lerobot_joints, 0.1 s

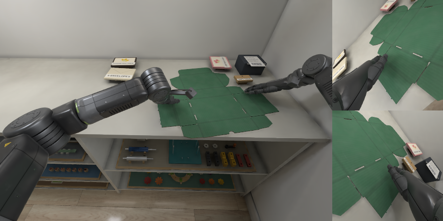R joints 81 45 -50 46 79 -76 -37, 644 -448 830, -13 -7 -99, 86 49 -14, 30, tips 55 104 75, 27 144 97, 5 153 101, -18 145 97, -40 119 90. L joints 85 17 -75 88 52 -84 57, 568 -2 831, -14 3 -99, -97 18 14, 30, tips 55 -104 74, 27 -143 97, 5 -154 102, -17 -145 97, -39 -121 88. Torso joints 188. Base. Head 0 36. Camera 160 -2 1273, 71 0 -71, 0 -100 0
{"right_j1.pos": 81.2, "right_j2.pos": 45.5, "right_j3.pos": -50.2, "right_j4.pos": 45.6, "right_j5.pos": 79.2, "right_j6.pos": -76.4, "right_j7.pos": -36.9, "right_grip.pos": 31, "right_thumb_x.pos": 55.0, "right_thumb_y.pos": 103.7, "right_thumb_z.pos": 74.9, "right_index_x.pos": 26.7, "right_index_y.pos": 144.0, "right_index_z.pos": 96.8, "right_middle_x.pos": 4.6, "right_middle_y.pos": 153.3, "right_middle_z.pos": 101.4, "right_ring_x.pos": -17.8, "right_ring_y.pos": 144.7, "right_ring_z.pos": 97.3, "right_little_x.pos": -39.5, "right_little_y.pos": 119.3, "right_little_z.pos": 89.6, "left_j1.pos": 85.1, "left_j2.pos": 16.8, "left_j3.pos": -74.7, "left_j4.pos": 88.3, "left_j5.pos": 51.8, "left_j6.pos": -84.5, "left_j7.pos": 56.7, "left_grip.pos": 31, "left_thumb_x.pos": 55.3, "left_thumb_y.pos": -103.7, "left_thumb_z.pos": 74.3, "left_index_x.pos": 26.8, "left_index_y.pos": -143.4, "left_index_z.pos": 96.9, "left_middle_x.pos": 4.8, "left_middle_y.pos": -153.9, "left_middle_z.pos": 101.7, "left_ring_x.pos": -17.4, "left_ring_y.pos": -144.5, "left_ring_z.pos": 97.1, "left_little_x.pos": -39.3, "left_little_y.pos": -121.2, "left_little_z.pos": 87.6, "t1.pos": 188.4, "forward.pos": 0.0, "left.pos": 0.0, "turn_left.pos": 0.0, "pan.pos": -0.1, "tilt.pos": 36.1}

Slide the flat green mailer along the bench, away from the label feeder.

{"right_j1.pos": 80.4, "right_j2.pos": 45.4, "right_j3.pos": -50.0, "right_j4.pos": 45.7, "right_j5.pos": 79.2, "right_j6.pos": -75.7, "right_j7.pos": -37.0, "right_grip.pos": 32, "right_thumb_x.pos": 55.6, "right_thumb_y.pos": 104.4, "right_thumb_z.pos": 74.1, "right_index_x.pos": 27.0, "right_index_y.pos": 143.2, "right_index_z.pos": 97.3, "right_middle_x.pos": 4.6, "right_middle_y.pos": 153.7, "right_middle_z.pos": 101.1, "right_ring_x.pos": -17.9, "right_ring_y.pos": 144.7, "right_ring_z.pos": 97.3, "right_little_x.pos": -39.9, "right_little_y.pos": 121.2, "right_little_z.pos": 87.1, "left_j1.pos": 84.5, "left_j2.pos": 16.9, "left_j3.pos": -75.0, "left_j4.pos": 88.3, "left_j5.pos": 51.1, "left_j6.pos": -84.0, "left_j7.pos": 56.9, "left_grip.pos": 31, "left_thumb_x.pos": 55.2, "left_thumb_y.pos": -103.7, "left_thumb_z.pos": 74.4, "left_index_x.pos": 27.0, "left_index_y.pos": -143.3, "left_index_z.pos": 96.8, "left_middle_x.pos": 4.8, "left_middle_y.pos": -153.8, "left_middle_z.pos": 101.8, "left_ring_x.pos": -17.3, "left_ring_y.pos": -144.5, "left_ring_z.pos": 97.1, "left_little_x.pos": -40.1, "left_little_y.pos": -123.3, "left_little_z.pos": 84.6, "t1.pos": 188.4, "forward.pos": 0.2, "left.pos": -0.1, "turn_left.pos": 0.0, "pan.pos": 0.0, "tilt.pos": 36.0}
